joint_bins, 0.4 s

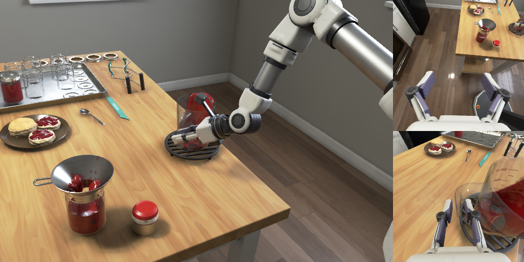R joints 123 45 111 -13 48 -28, 611 -497 1013, 83 -19 -52, -19 -98 5, 27. L joints 165 35 124 44 -12 78, 545 268 1256, 58 -51 -64, -66 -75 0, 96. Torso joints 785. Camera 365 409 1596, 18 -84 -51, -96 -26 8

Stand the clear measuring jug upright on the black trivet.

155 154 159 142 135 87 76 128 128 128 128 128 128 255 128
